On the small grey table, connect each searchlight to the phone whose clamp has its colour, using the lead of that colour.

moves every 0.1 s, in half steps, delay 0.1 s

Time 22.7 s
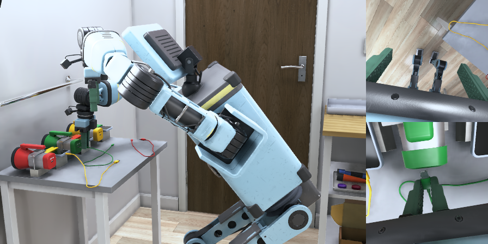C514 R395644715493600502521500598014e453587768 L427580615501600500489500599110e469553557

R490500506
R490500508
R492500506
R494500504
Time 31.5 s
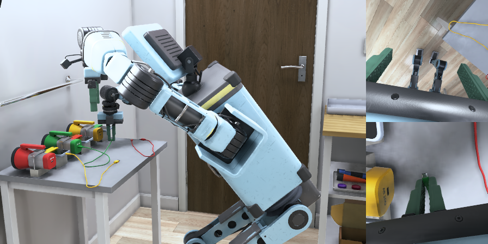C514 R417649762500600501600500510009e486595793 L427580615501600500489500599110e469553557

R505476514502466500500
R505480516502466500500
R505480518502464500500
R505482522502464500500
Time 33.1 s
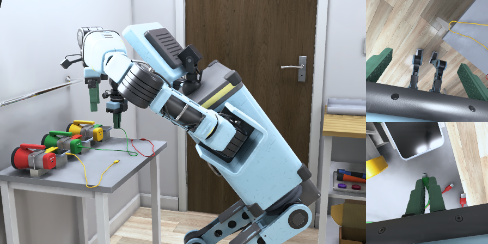C514 R420641783494600502539500592009e498597796 L427580615501600500489500599110e469552557

R487512517500468502500
R485512511502476502500
R488510505502486500500
R494506502500494500500
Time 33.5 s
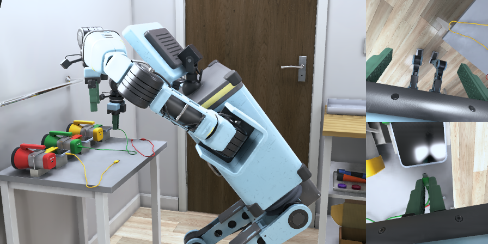C514 R418643786493600501523500597009e497597796 L427580615501600500489500599110e469552557

hold
hold
hold
R496500500
R492502500500498500500
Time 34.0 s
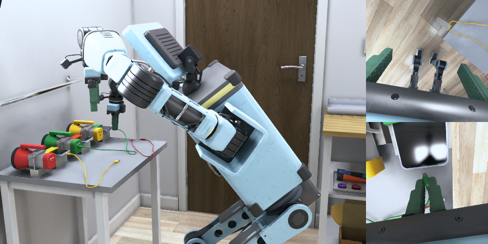C514 R418644786493600501522501598009e497597796 L427580615501600500489500599110e469552557

R492502502
R492500504
R494500504
R496500502
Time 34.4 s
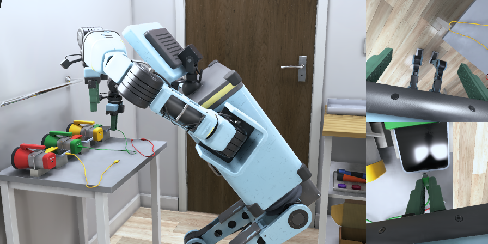C514 R416644786493600501521501598009e495597796 L427580615501600500489500599110e469552557

R498502502
R498504502
R498506502500500500500
R498506504
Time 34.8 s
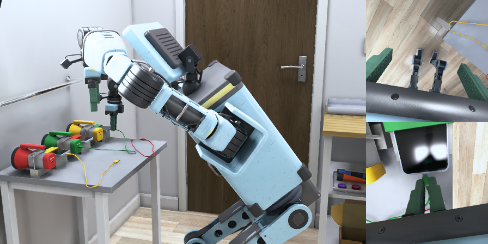C514 R416645786493600501521501598009e495597796 L427580615501600500489500599110e469552557

R498502506500500498500
R500500508500502496500
R500500508500504494500
R498500508498508494500
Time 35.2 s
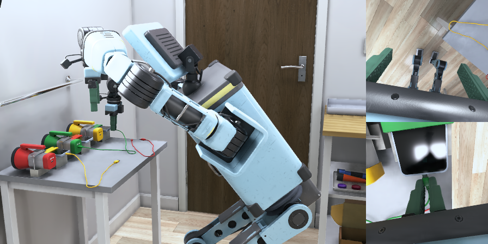C514 R416645787495600501521501598009e494597795 L427580615501600500489500599110e469552557

R498498506498510494500
R494498504500512496500
R492498502502512498500
R490500500502510500500
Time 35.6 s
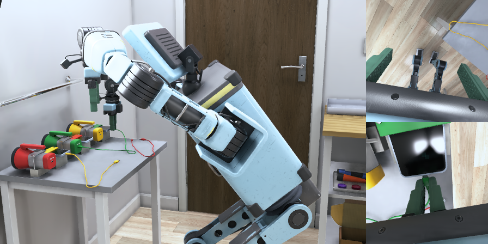C514 R415644787500600499528501596009e491596795 L427580615501600500489500599110e469552557

hold
hold
R490500504
R484500505
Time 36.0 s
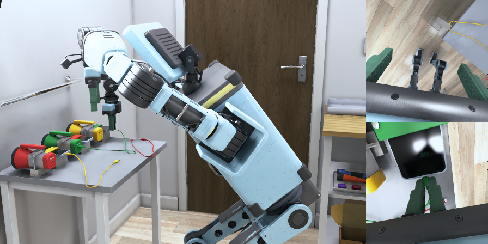C514 R415644787500600500531500595009e490596794 L428580615501600500490500599110e469552557

R482500505502500504500
R480500507502500506500
R478500507
hold
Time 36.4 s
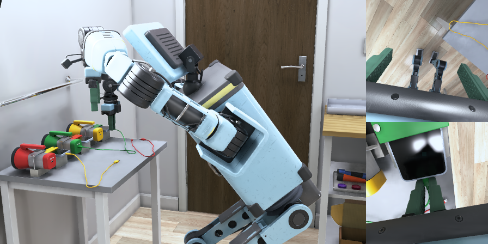C514 R414644787501600499531500595009e489596794 L428580615500600500490500599110e469552557

R486500503502500506500
R496500502
R500500500500500504500
R502500498
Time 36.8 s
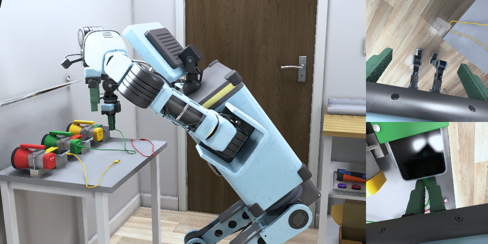C514 R414644787501600500531500595009e490596794 L427580615501600500489500599110e469552557

hold
hold
R500498498500500500518
R500498500
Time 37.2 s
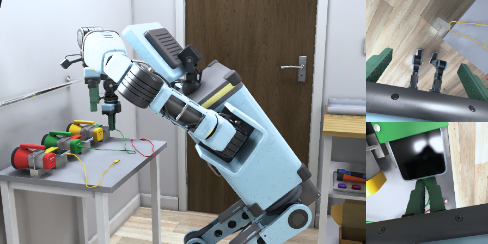C514 R414644787500600499531501595011e490596794 L427580615501600500489500599110e469552557

hold
R500500500
R504488492500502500500
R509476482500506500500
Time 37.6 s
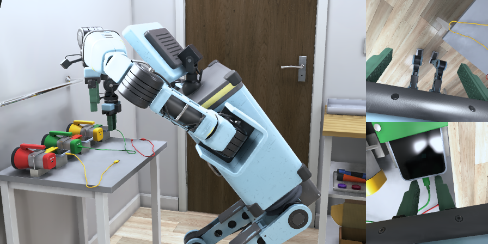C514 R414644787500600499531501595027e490596794 L427580615501600500489500599110e469552557

R516474465500518500500
R520478449500528500500
R519482439500534500500
R517488435500536500500
